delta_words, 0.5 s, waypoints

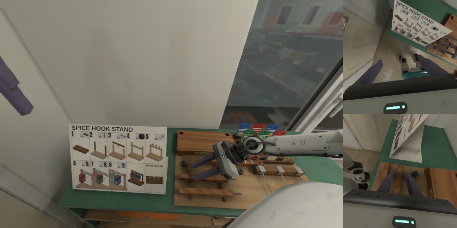R 107 523 287, -71 71 3, 4 0 100, 44. L -303 106 135, 0 100 0, 87 0 50, 128. Base. Head -30 36. Camera 1385, 0 59 81, 100 0 0

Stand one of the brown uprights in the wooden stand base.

R right 6 down 37 near 2 tipaway 0 L right 0 B500500500 E501500
